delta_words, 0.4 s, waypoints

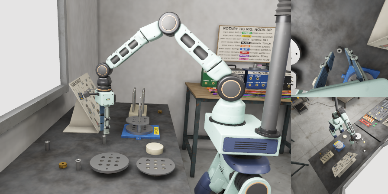R -181 430 1143, 0 100 0, -48 0 88, 44. Base. Camera 1360, 1 23 97, 100 -4 0

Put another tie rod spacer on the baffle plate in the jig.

R left 1 down 35 away 1 tipaway 0 B500500500
